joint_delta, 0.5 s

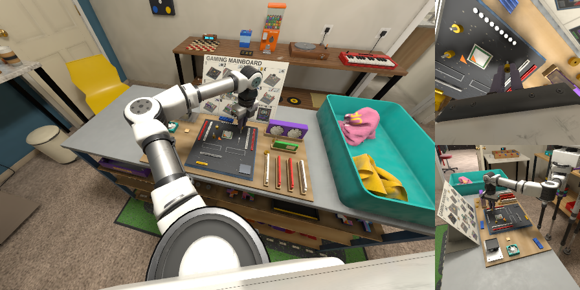R joints -29 97 87 98 82 92 82, 731 -178 903, 0 0 -100, 49 -87 0, 13. Torso joints 583. Base. Camera 246 -9 1370, 63 -7 -77, -11 -99 0

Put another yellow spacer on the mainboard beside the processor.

R498491510505511491498487 B500500500
